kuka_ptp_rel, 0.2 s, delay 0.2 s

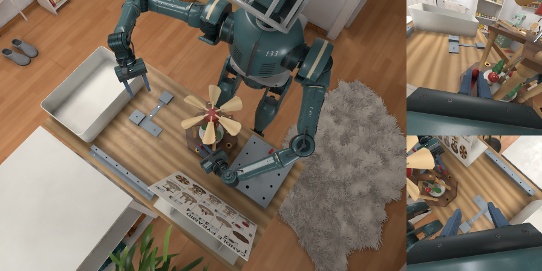R joints 101 83 -84 108 -70 79 -26, 435 -344 1103, 30 40 -87, 80 -61 0, 60. L joints 69 19 -90 61 -29 67 -100, 472 -47 919, -38 -86 -34, -91 41 0, 13. Torso joints 411. Base. Camera 801 152 2078, -31 -17 -94, -48 88 -1

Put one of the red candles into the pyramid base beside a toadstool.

R: PTP_REL {A1 -0.03, A2 0.06, A3 -0.01, A4 -0.04, A5 0.03, A6 -0.02, A7 -0.10}
L: PTP_REL {A1 -0.15, A2 -0.23, A3 -0.01, A4 -0.20, A5 -0.21, A6 -0.06, A7 -0.43}
L: GRIP(0.0)
